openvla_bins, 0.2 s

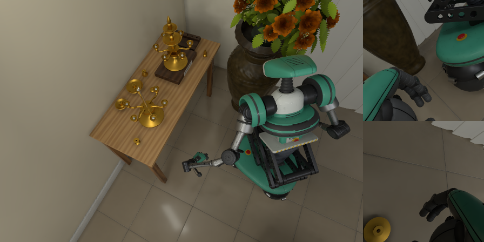R 985 39 1892, -14 60 79, 85 -34 40, 41, tips 15 24 125, 21 80 125, 4 80 125, -9 31 79, -18 32 71. L 174 302 1689, 32 31 90, -65 76 -3, 24, tips 14 -27 124, 24 -66 125, 7 -66 125, -10 -40 66, -22 -40 60. Base. Camera 2022, -9 -44 -89

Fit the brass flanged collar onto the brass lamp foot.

123 139 153 126 121 120 110 128 128 128 128 128 128 128 128 128 128 128 128 128 128 128 128 128 128 128 128 128 64 128 128 128 128 128 128 128 128 128 128 128 128 128 128 128 128 128 128
